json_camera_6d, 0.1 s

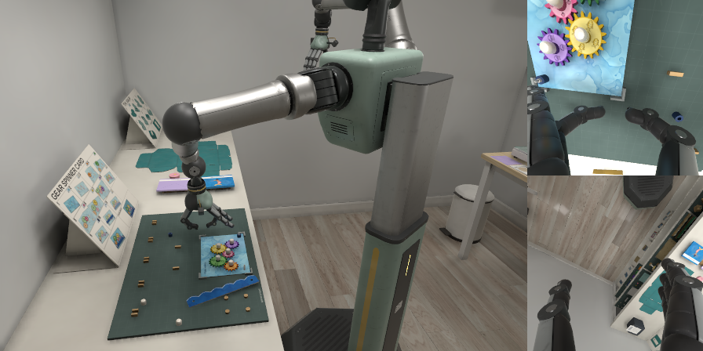R 261 -504 1686, -1 91 42, -72 28 -63, 126, tips 0 -75 145, 23 74 147, 0 74 147, -23 74 147. L -212 182 1249, 5 90 44, -98 12 -14, 26, tips 0 23 129, 23 -100 132, 0 -21 131, -23 -99 132. Base. Camera 744, 1 -91 -42
{"right": {"position": [0.261, -0.504, 1.686], "rotation": [0.690, 0.312, -0.653, -0.724, 0.284, -0.628], "gripper": 0.126, "thumb": [0.000, -0.075, 0.145], "index": [0.023, 0.074, 0.147], "middle": [0.000, 0.074, 0.147], "ring": [-0.023, 0.074, 0.147]}, "left": {"position": [-0.212, 0.182, 1.249], "rotation": [0.181, 0.421, -0.889, -0.982, 0.120, -0.143], "gripper": 0.026, "thumb": [0.000, 0.023, 0.129], "index": [0.023, -0.100, 0.132], "middle": [0.000, -0.021, 0.131], "ring": [-0.023, -0.099, 0.132]}, "base": [0.000, 0.000, 0.000]}

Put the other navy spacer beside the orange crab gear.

{"right": {"position": [0.261, -0.504, 1.686], "rotation": [0.690, 0.313, -0.653, -0.724, 0.284, -0.629], "gripper": 0.126, "thumb": [0.000, -0.075, 0.145], "index": [0.023, 0.074, 0.147], "middle": [0.000, 0.074, 0.147], "ring": [-0.023, 0.074, 0.147]}, "left": {"position": [-0.258, 0.181, 1.249], "rotation": [0.332, 0.401, -0.854, -0.942, 0.179, -0.283], "gripper": 0.026, "thumb": [0.000, 0.022, 0.129], "index": [0.023, -0.104, 0.128], "middle": [0.000, -0.021, 0.131], "ring": [-0.023, -0.103, 0.129]}, "base": [0.000, 0.000, 0.000]}
